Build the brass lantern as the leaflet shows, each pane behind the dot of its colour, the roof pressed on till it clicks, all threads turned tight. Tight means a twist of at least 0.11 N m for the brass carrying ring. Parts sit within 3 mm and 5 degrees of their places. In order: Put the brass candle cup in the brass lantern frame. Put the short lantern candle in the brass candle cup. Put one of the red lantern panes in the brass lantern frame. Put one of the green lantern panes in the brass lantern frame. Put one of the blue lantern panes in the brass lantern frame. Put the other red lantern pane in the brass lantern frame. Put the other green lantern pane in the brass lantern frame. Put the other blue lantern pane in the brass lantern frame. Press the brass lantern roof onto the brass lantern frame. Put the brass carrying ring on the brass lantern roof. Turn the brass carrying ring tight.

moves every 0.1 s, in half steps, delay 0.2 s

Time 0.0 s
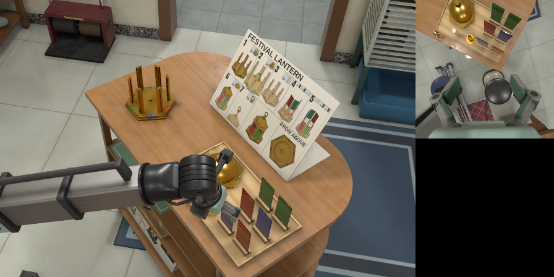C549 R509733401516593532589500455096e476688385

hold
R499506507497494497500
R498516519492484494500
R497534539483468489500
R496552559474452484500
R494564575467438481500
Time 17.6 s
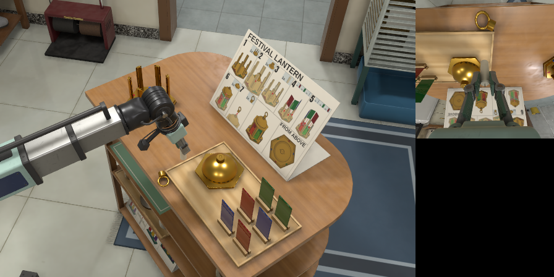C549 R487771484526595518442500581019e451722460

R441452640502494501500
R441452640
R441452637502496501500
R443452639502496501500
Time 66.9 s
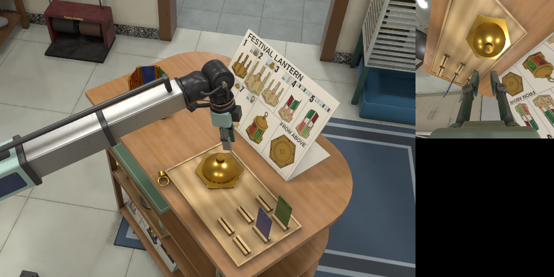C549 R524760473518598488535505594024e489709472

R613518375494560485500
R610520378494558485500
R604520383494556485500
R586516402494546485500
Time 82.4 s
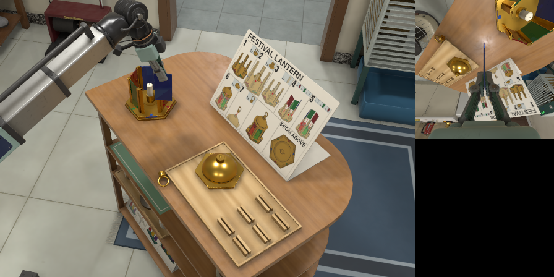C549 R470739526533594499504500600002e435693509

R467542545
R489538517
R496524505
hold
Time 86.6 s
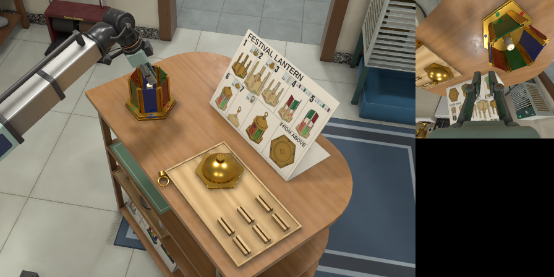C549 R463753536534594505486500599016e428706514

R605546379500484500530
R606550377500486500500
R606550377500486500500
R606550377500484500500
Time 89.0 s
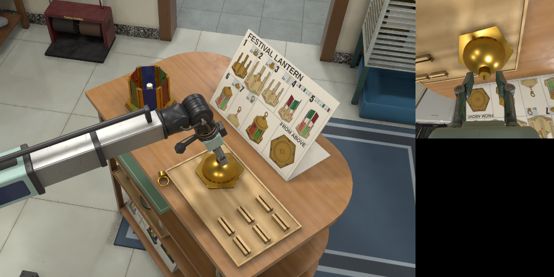C549 R516780479531594513461500592046e476728462

R500500500500500500472
hold
R500496500
R500480500
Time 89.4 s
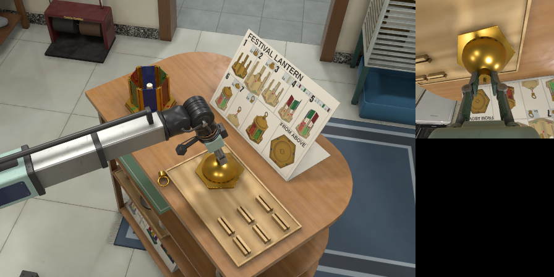C549 R517781479531594513460500592025e476729462

R496456505
R484426520
R467404541
R446406570
R428420593500498500500
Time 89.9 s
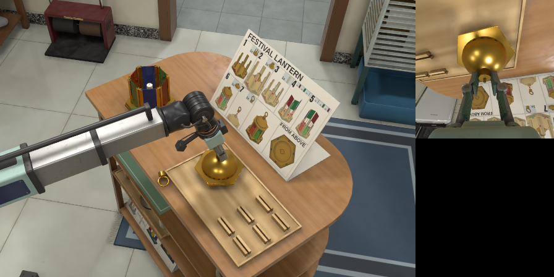C549 R516776480531594513460500592025e476725463

R415434609
R410442615
R409444617500498500500
R408446618
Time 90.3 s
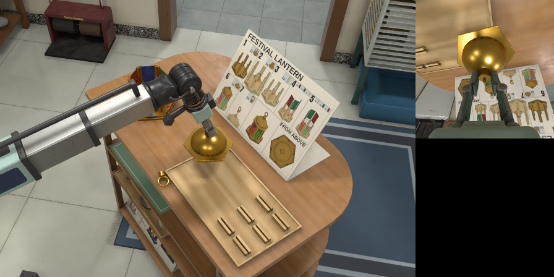C549 R506762493531594513460500592025e467713474

R408446618500498500500
R408444618
R408444618502496501500
R408444618
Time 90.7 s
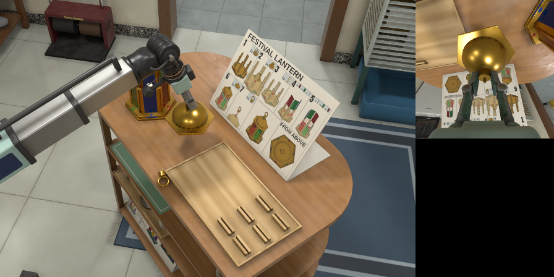C549 R491753513531594513459501591025e454705491

R406446617
R408446618500498500500
R408448618500498500500
R410460615
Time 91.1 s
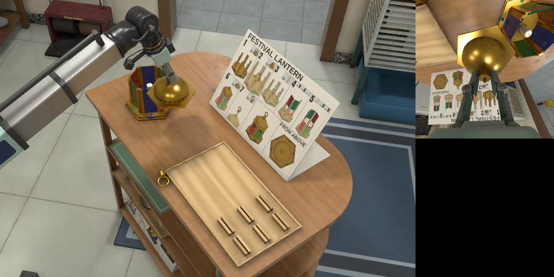C549 R476744532530594514458500591025e441697507

R422502597
R441546573500498500500
R465570544
R482568522
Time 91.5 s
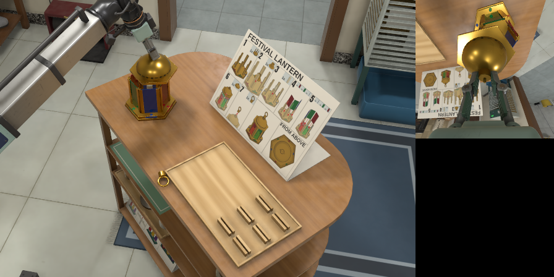C549 R461738550530594514457501590025e429692524

R494544508
hold
hold
hold
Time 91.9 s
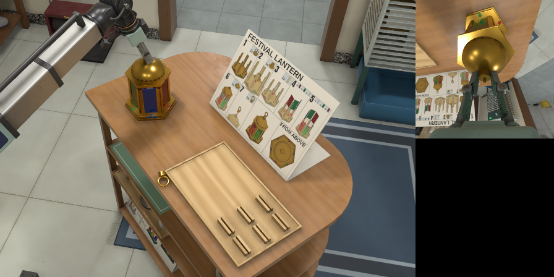C549 R457748556530594514456501590025e425701528

R498500499
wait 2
R500500500
R500504500
R500508500
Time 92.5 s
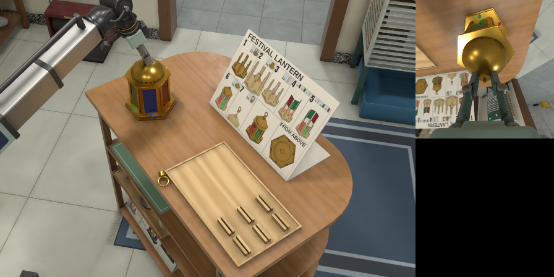C549 R457750556530594514456501590025e425702528

R500512500
R500516500
R500516500
R500512500
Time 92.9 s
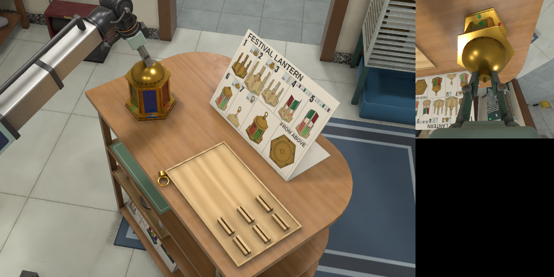C549 R457751556530594514456501590025e425703528

hold
hold
R500510500
R500518500
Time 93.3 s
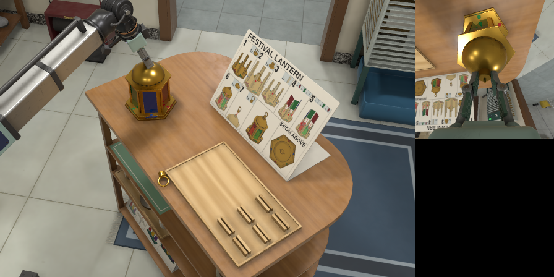C549 R457753556530594514456500590025e425705528

R500524500
R500530500
R500532500
R500528500
R500520500
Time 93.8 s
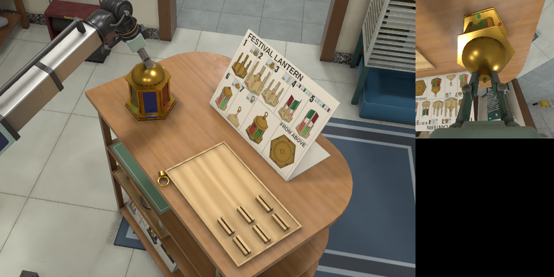C549 R457753556531594515456500590025e425705528

R500508500
R500498500
R500490500
hold
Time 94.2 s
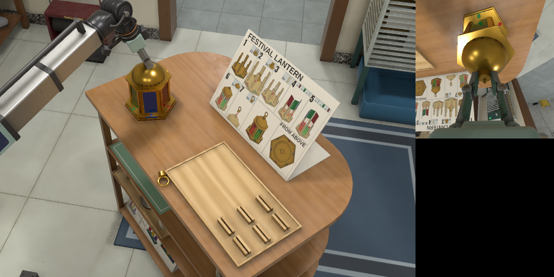C549 R457753556531594515456500590025e425705528

hold
hold
R500492500
R500496500500500500513
hold
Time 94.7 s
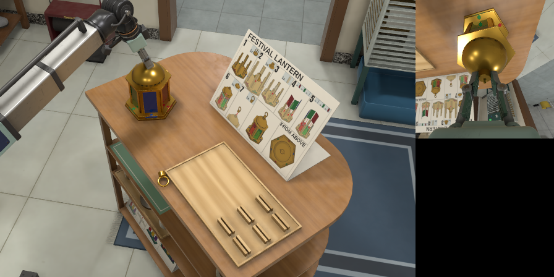C549 R457753556530594514456500590025e425705528

hold
R498502499500500500500
R498504499
hold
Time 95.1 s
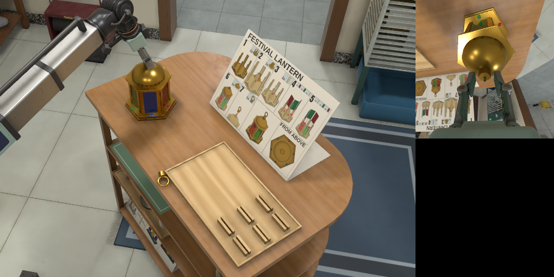C549 R457752556530594514456500590038e425704528

hold
hold
hold
R500480500
R501458496500498500500
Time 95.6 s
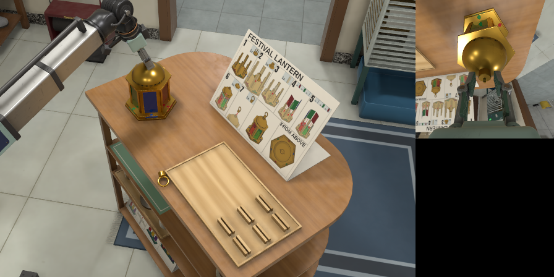C549 R457753556530594514456500590038e425705528

R503430474498488499500
R506422448496476499500
R512456412493462497500
R515502386491450495500
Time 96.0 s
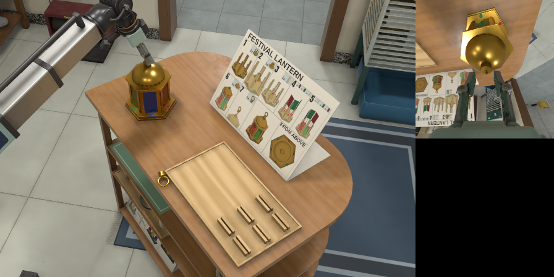C549 R457746554530594515453501588038e425700527

R516546372489442494500
R517566367489440494500
R517576367491440492500
R517580367491440492497
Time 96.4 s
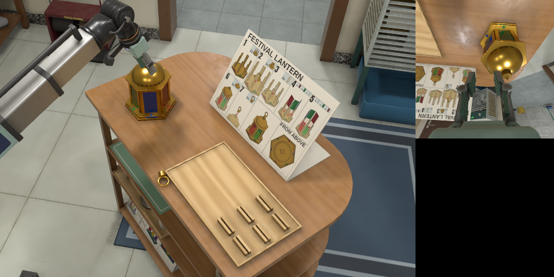C549 R459746536527594518431506572038e427698511

R517580367490440490500
R517580367490440490500
R517580367490440490500
R517580367490440490500
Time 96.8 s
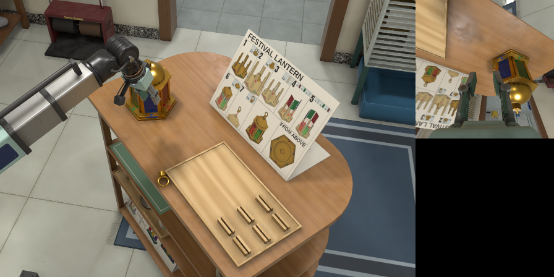C549 R462759514525594522411513545035e430709489

R515580366492440491500
R516582369493442489500
R518584376493444489500
R518586391493450489500
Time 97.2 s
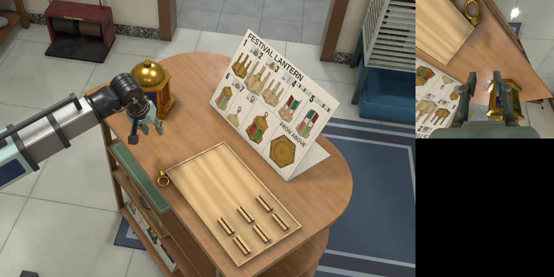C549 R465772493522594526403519512035e432721468

R517578421495464491500
R515564453497478495500
R509540479
hold
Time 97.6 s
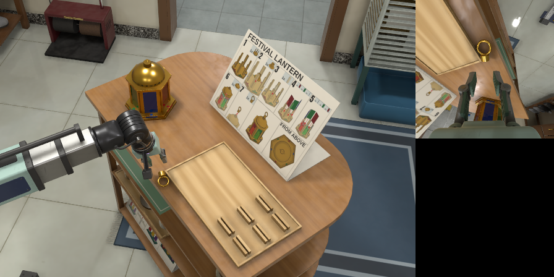C549 R468785476520594529404525486035e434733450

hold
R500502500
hold
hold
R503512500
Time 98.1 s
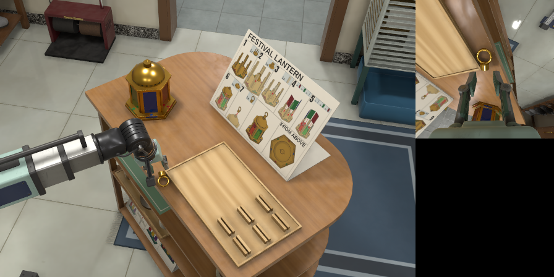C549 R469789475520594529405525483035e435737448

R504522501
R507530501
R507532503
R509528502
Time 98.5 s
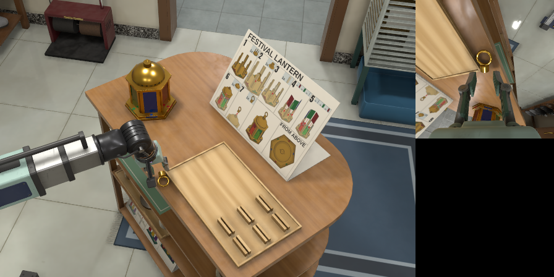C549 R469791475520594528405525483035e435738448

R506524502
R504516501
R502508501500500500477
hold
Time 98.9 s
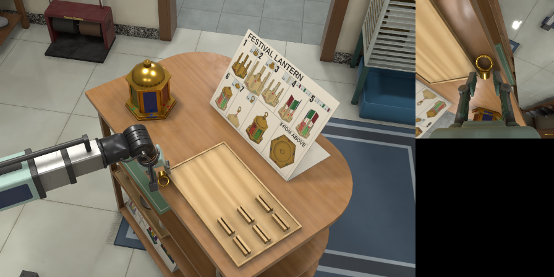C549 R471796475520594529405525483035e437742448

hold
R500500500
hold
hold
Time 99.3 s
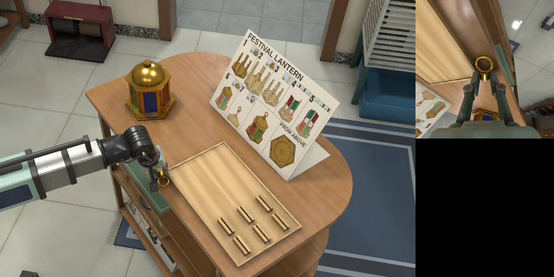C549 R471796475520594529405525483021e437743449

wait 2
R500480500
R499456504498498496500
R495430529491490482500
R488416560482482465500
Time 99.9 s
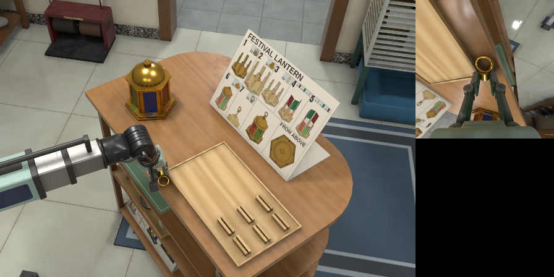C549 R471795475520594529405525483021e437742449

R482414593470472448500
R477416615462466436500
R475420626455464431500
R474420631451462430500
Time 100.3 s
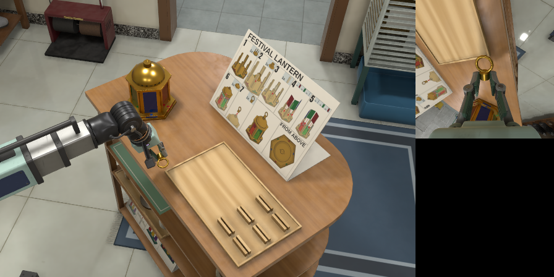C549 R469782485535591521414540470021e430733457

R473422632445464431500
R473420632441468432500
R472420634439472433500
R472420634436474436500
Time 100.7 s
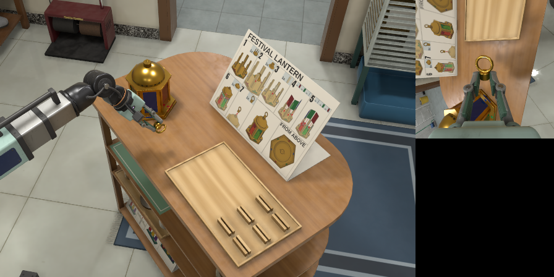C549 R465769506565576507442555440021e412729481

R472420634432478438500
R472420634429482438500
R472420634428488440500
R470422633427492441500
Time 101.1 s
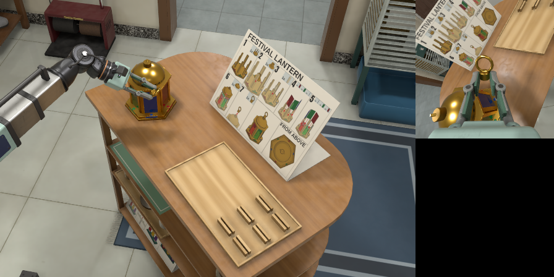C549 R460757528587548495471544415021e399731506

R471440626429498445500
R475464614435500450500
R483500579454502465500
R491528544
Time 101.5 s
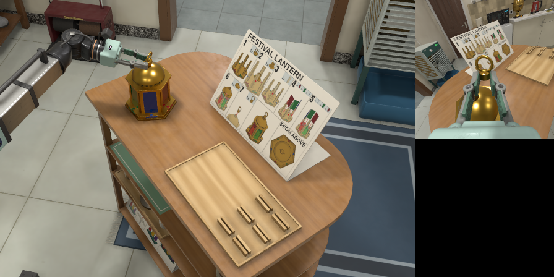C549 R455745549598514487485513402021e390736531

R497532513
hold
hold
hold
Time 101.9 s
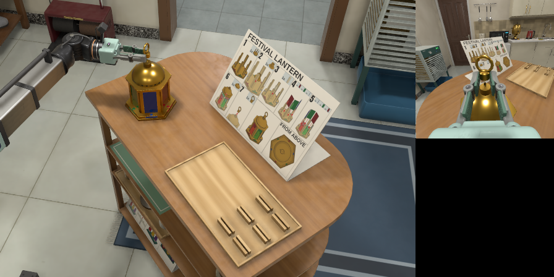C549 R454748556599500485485500401021e388746542

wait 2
R499506502
R499510502
R499512502
R499512502
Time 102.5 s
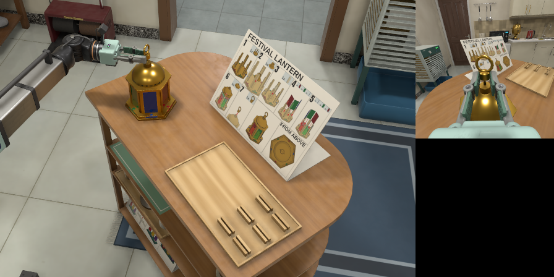C549 R454749556599500485485500401021e388747542

R500510500
R500510500
hold
hold
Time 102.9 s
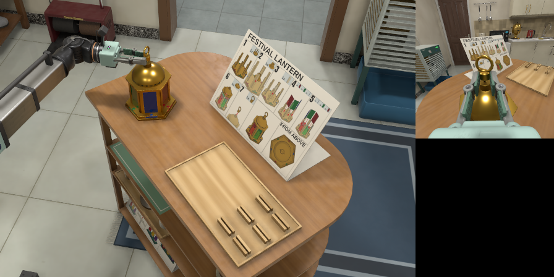C549 R454751557599500485485500401021e388749542

R500502500500500500529
hold
hold
hold
